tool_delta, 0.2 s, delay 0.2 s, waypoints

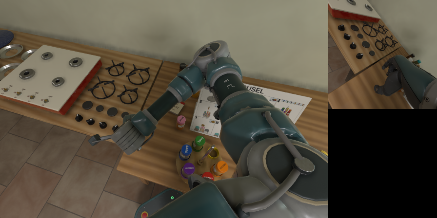R -132 586 257, -1 100 0, -16 0 99, 37, tips 15 11 124, 15 82 125, 6 44 74, -10 40 66, -21 39 59. Base. Head -29 57. Camera 743, 0 84 54, 100 0 0

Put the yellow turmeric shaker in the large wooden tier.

R419566502499499535501t500500500i500499500m500500499r500500500l500501500 B500501500
